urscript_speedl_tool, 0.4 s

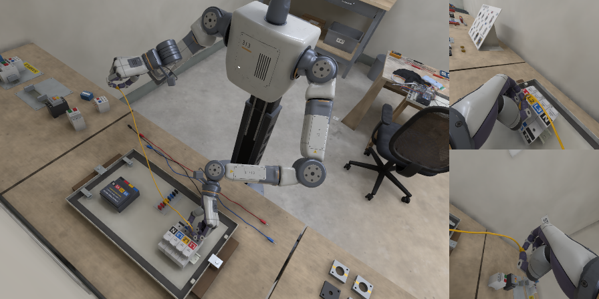R -295 617 757, -60 80 0, -65 -49 -58, 0, tips 19 36 107, 19 55 108, 6 45 62, -10 43 56, -22 42 51. L 7 851 343, -61 62 -50, -60 6 80, 0, tips 19 -39 105, 19 -53 107, 6 -44 73, -10 -40 65, -21 -39 59. Base. Camera 942, 11 76 64, 99 -14 0

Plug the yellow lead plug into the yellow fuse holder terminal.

speedl(in_tool([0.000, 0.000, 0.000, 0.00, 0.00, 0.00]), a=5) # right
rq_move(255) # right
set_thumb([0.000, 0.000, 0.000]) # right
set_index([0.000, 0.000, 0.000]) # right
set_middle([0.000, 0.000, 0.000]) # right
set_ring([0.000, 0.000, 0.000]) # right
set_little([0.000, 0.000, 0.000]) # right
speedl(in_tool([-0.014, 0.001, 0.011, 0.00, 0.00, 0.00]), a=5) # left
rq_move(254) # left
set_thumb([0.002, -0.022, -0.009]) # left
set_index([0.004, 0.020, -0.011]) # left
set_middle([0.000, 0.001, -0.010]) # left
set_ring([0.000, 0.000, -0.012]) # left
set_little([0.003, -0.001, -0.013]) # left
set_base([0.000, 0.000, 0.000])
